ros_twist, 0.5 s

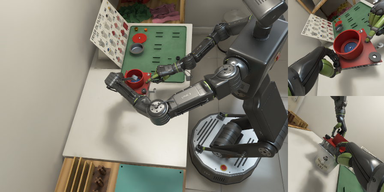R 444 210 875, 38 43 -82, 56 59 58, 0, tips 33 78 94, 29 110 121, 6 40 64, -10 38 58, -22 38 55. L 555 368 925, -1 0 -100, -68 73 1, 25, tips 17 -28 124, 24 -67 125, 6 -69 125, -9 -40 62, -21 -40 56. Base. Camera -161 921 2087, 41 -40 -82, -79 -61 -9

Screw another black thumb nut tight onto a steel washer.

right_twist: {linear: {x: -0.001, y: 0.000, z: 0.000}, angular: {x: 0.00, y: 0.00, z: 0.00}}
right_gripper: {position: 0.000}
right_thumb: {thumb_x: 0.000, thumb_y: 0.000, thumb_z: 0.000}
right_index: {index_x: -0.002, index_y: -0.003, index_z: 0.000}
right_middle: {middle_x: 0.000, middle_y: 0.000, middle_z: 0.000}
right_ring: {ring_x: 0.000, ring_y: 0.000, ring_z: 0.000}
right_little: {little_x: 0.000, little_y: 0.000, little_z: 0.000}
left_twist: {linear: {x: -0.001, y: -0.003, z: 0.001}, angular: {x: 0.03, y: 0.00, z: 1.40}}
left_gripper: {position: 0.024}
left_thumb: {thumb_x: 0.000, thumb_y: 0.000, thumb_z: 0.000}
left_index: {index_x: 0.000, index_y: 0.003, index_z: 0.000}
left_middle: {middle_x: 0.000, middle_y: 0.003, middle_z: 0.000}
left_ring: {ring_x: 0.000, ring_y: 0.000, ring_z: 0.000}
left_little: {little_x: 0.000, little_y: 0.000, little_z: 0.000}
cmd_vel: {linear: {x: 0.000, y: 0.000}, angular: {z: 0.000}}
